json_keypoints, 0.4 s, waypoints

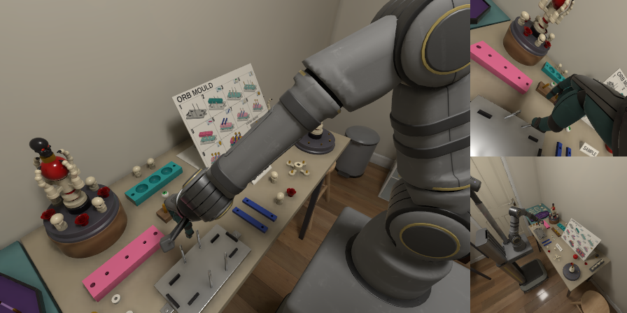R 430 203 945, 0 -1 -100, 99 -15 0, 28, tips 13 11 104, 13 67 105, 5 37 62. Base. Camera 141 362 1400, 50 -59 -64, -76 -65 0
{"arm": {"points": [430.2, 205.0, 1065.2, 406.5, 207.0, 945.1, 454.4, 199.9, 945.3], "thumb": [12.8, 10.9, 104.1], "index": [12.5, 67.4, 105.2], "middle": [5.4, 36.5, 62.5]}, "base": [0.0, 0.0, 0.000]}

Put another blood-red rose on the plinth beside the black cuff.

{"arm": {"points": [423.0, 335.6, 1004.6, 399.1, 336.6, 884.5, 447.9, 335.0, 884.7], "thumb": [12.9, 10.7, 104.1], "index": [12.5, 67.6, 105.2], "middle": [5.6, 36.6, 62.1]}, "base": [0.0, -0.1, 0.000]}
